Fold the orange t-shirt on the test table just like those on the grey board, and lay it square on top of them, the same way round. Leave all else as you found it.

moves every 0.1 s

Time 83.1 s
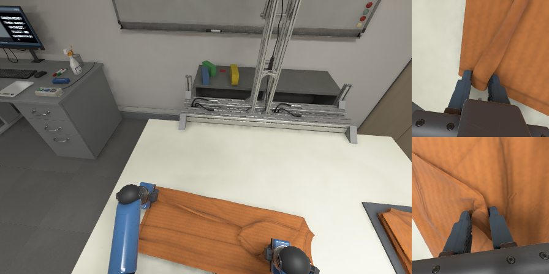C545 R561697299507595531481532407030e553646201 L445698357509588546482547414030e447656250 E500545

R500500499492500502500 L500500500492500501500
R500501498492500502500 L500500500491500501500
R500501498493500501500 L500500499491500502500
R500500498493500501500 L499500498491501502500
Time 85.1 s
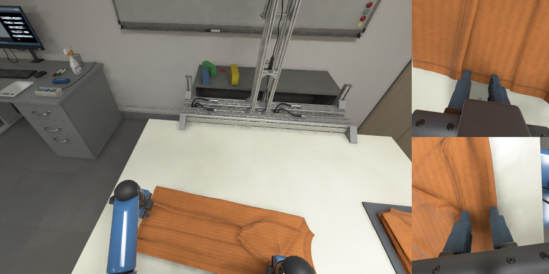C545 R558695281503599513480513403030e555641193 L441697338504599517480517404030e447656250 E500545

R499489498 L499488496
R500489498501500500500 L499487496
R500489498501500500500 L499487497
R500489499501500500500 L500487498
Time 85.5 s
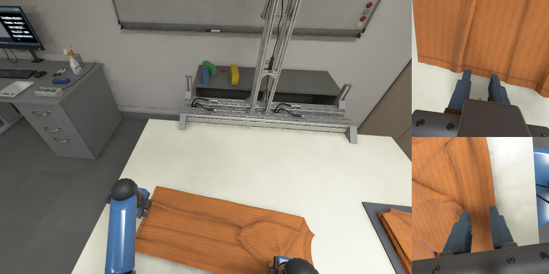C545 R558690280503599515480515403030e555640191 L441691336504599517480517404030e447656250 E500545

R500489500502500499500 L500486499
R500491500 L500487500
R500494500 L500492500
R500498500
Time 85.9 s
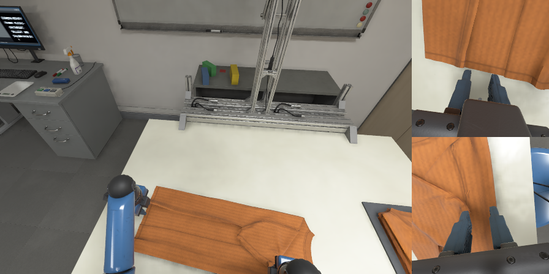C545 R558686280504598517480517404030e556640191 L441686336504599517480517404030e447655252 E500545

hold
hold
R500498500 L500498500
R500491500e499491500 L500491500e500491499
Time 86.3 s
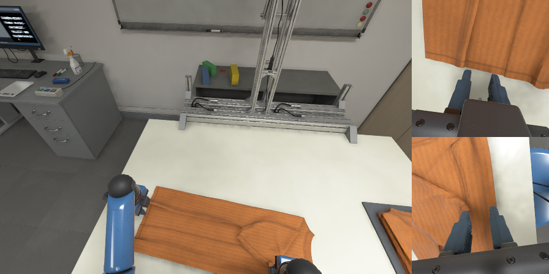C545 R558686280504599517480517403030e556640191 L441686336504599516480517404030e447656252 E500545

R500483500e499482500 L500483500e500482499
R500477500e499479500 L500478500e500479500
R500475500e499481501 L500476499e500480501
R500476500e499481501 L500476500e500480501
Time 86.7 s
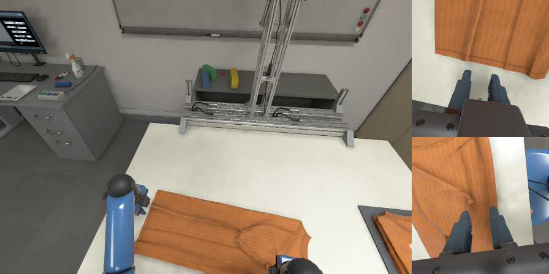C545 R558684280504598517480517404030e556641191 L441684336504599517480517404030e447657252 E500545

R500482500e499480499 L500481500e500480499
R500490500e500481498 L500489500e500483497
hold
hold
